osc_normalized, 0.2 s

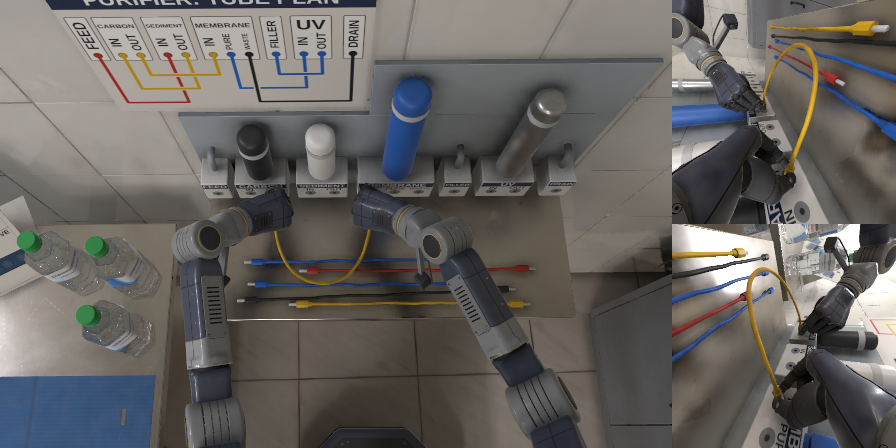R 681 37 103, 71 0 -71, -1 100 0, 0, tips 16 35 124, 17 56 125, 6 45 62, -10 44 56, -22 42 50. L 680 229 103, 71 3 -70, 0 100 5, 0, tips 17 -36 123, 16 -58 125, 6 -45 63, -10 -43 56, -22 -41 51. Base. Camera 254 106 1212, 32 0 -95, 0 -100 0

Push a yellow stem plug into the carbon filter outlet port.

[0.032, -0.007, 0.001, 0.000, 0.000, 0.000, 1.00, 0.000, 0.000, 0.000, 0.000, 0.000, 0.000, 0.000, 0.000, 0.000, 0.000, 0.000, 0.000, 0.000, 0.000, 0.000, 0.029, 0.006, -0.001, 0.000, 0.000, 0.000, 1.00, 0.000, 0.000, 0.000, 0.000, 0.000, 0.000, 0.000, 0.000, 0.000, 0.000, 0.000, 0.000, 0.000, 0.000, 0.000, 0.000, 0.000, 0.000]
